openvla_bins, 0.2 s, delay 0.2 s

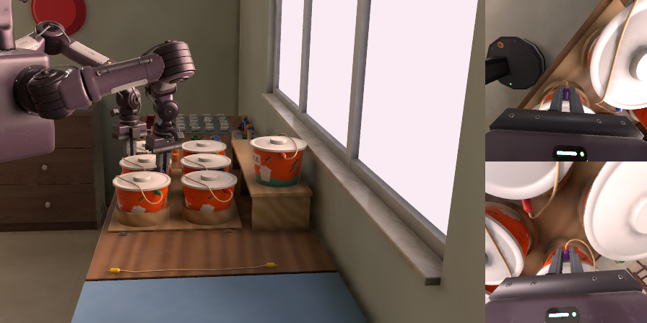R -258 27 1765, -11 92 37, -74 17 -65, 13. L -390 -14 1904, -3 96 28, 74 -17 65, 12. Base. Camera 644, 2 -96 -28

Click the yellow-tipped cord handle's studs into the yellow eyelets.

129 128 127 128 128 128 62 128 128 128 128 128 128 62 128 128 128
